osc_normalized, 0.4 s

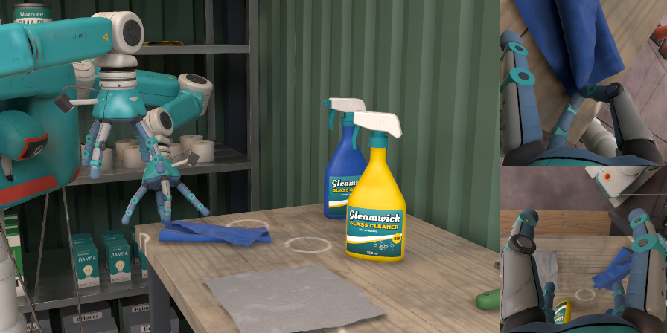R 413 -69 1075, 0 0 -100, 0 100 0, 126, tips 0 -73 123, 72 0 123, 0 72 123, -72 0 123. L 356 161 909, 35 -39 -85, 59 -62 52, 1, tips 0 6 120, 86 0 117, 0 -9 122, -85 0 116. Camera 996 -903 1278, -38 90 -21, 92 39 -1

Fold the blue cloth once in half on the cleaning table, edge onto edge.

[0.000, 0.000, 0.000, 0.000, 0.000, 0.000, -1.00, 0.000, 0.000, 0.000, 0.000, 0.000, 0.000, 0.000, 0.000, 0.000, 0.000, 0.000, 0.000, 0.000, 0.000, 0.000, 0.000, 0.000, 0.000, 0.54, 0.000, 0.015, 0.001, 0.017, 0.000, -0.018, 0.000, -0.012, 0.003, -0.027, 0.000, -0.018]
